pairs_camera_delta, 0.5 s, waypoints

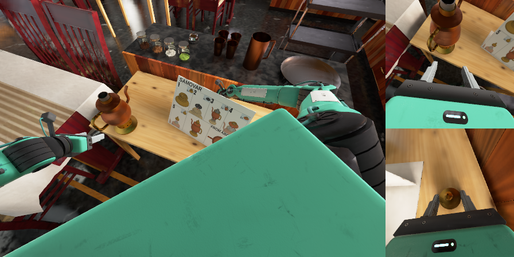R 108 -187 968, -61 10 78, 43 -78 44, 53. L -401 30 570, 5 -18 98, 100 7 -4, 63. Base. Camera 769, 0 -49 -87

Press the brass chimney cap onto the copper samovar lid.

R: position x=-25 y=-77 z=-62 rotation rx=+0.1 ry=+0.0 rz=+0.0 grip=-10 | L: position x=+0 y=+0 z=+0 | base forward=+0 left=+0 turn_left=+0.0
